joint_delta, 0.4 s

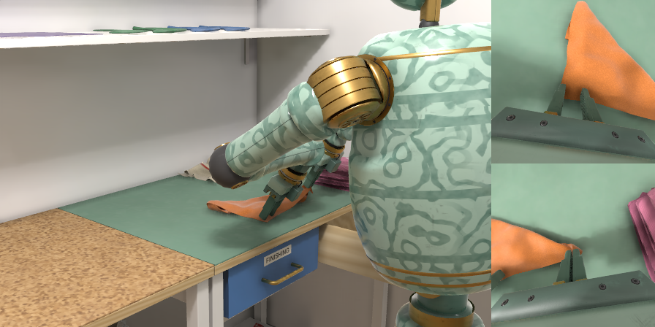R joints 72 42 -85 107 63 -80 85, 544 -164 851, 50 9 -86, 18 -98 0, 2. L joints 64 13 -85 95 66 -117 138, 496 34 817, 47 16 -87, 33 -95 0, 29. Torso joints 308. Base. Camera -598 1001 1312, 75 -61 -24, -63 -78 0

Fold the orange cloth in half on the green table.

R500500500499500500500502 L498500499498497502503496 B500500500
